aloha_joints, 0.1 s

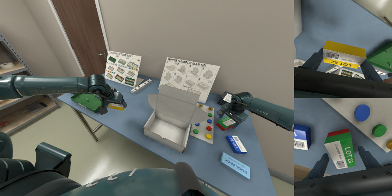R joints 80 32 -101 52 -102 67 -104, 625 -341 47, 16 -20 -97, 77 64 -1, 76. L joints 105 73 -116 124 -115 64 -119, 448 315 165, 43 3 -90, -7 100 0, 86. Torso joints 480. Base. Head 18 40. Camera 110 26 558, 73 24 -65, 31 -95 0
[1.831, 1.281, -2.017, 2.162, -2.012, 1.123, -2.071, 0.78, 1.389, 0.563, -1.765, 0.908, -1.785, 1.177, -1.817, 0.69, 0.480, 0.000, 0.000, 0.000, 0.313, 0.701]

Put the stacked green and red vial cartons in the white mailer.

[1.831, 1.281, -2.016, 2.163, -2.012, 1.123, -2.071, 0.69, 1.385, 0.561, -1.765, 0.903, -1.785, 1.173, -1.818, 0.69, 0.480, 0.000, 0.000, 0.000, 0.313, 0.701]
